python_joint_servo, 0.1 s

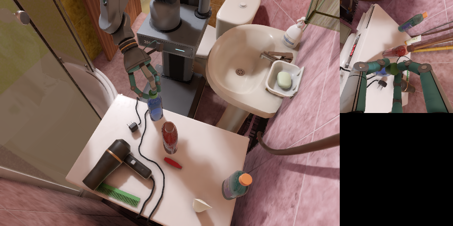R joints 5 24 131 -64 -53 104, 538 136 186, 49 66 -57, 87 -28 41, 25, tips 0 -25 145, 9 6 140, -20 16 146. Torso joints 538. Camera 876 327 741, -44 -18 -88, -34 94 -2
arm.servo_j([0.084, 0.415, 2.293, -1.117, -0.929, 1.819])
arm.gripper.move(0.025)
arm.move_thumb(0.000, -0.025, 0.145)
arm.move_index(0.009, 0.006, 0.140)
arm.move_middle(-0.020, 0.016, 0.146)
torso.move(0.538)

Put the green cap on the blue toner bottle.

arm.servo_j([0.136, 0.487, 2.128, -1.420, -1.093, 1.995])
arm.gripper.move(0.045)
arm.move_thumb(0.000, -0.033, 0.146)
arm.move_index(0.024, 0.015, 0.146)
arm.move_middle(-0.027, 0.016, 0.146)
